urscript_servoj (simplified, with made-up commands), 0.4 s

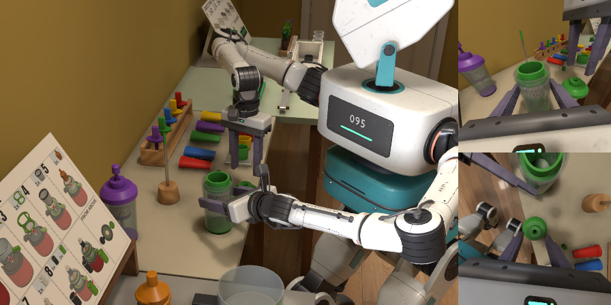R joints 124 68 -107 138 -71 91 -133, 292 -249 860, 0 0 -100, 36 -93 0, 58. L joints 85 22 -101 98 132 -13 128, 433 -186 854, 3 -94 -34, -100 -3 0, 78. Torso joints 215. Base. Camera 1133 820 1663, -52 -70 -49, -80 60 -1
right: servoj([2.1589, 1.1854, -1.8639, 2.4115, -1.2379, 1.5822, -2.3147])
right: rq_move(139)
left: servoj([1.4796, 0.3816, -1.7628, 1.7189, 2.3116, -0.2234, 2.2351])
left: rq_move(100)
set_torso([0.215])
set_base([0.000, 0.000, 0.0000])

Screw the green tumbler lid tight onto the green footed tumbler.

right: servoj([2.1281, 1.1951, -1.8804, 2.4266, -1.2781, 1.5632, -2.3109])
left: servoj([1.4771, 0.3810, -1.7607, 1.7175, 2.3121, -0.2246, 2.2336])
left: rq_move(116)
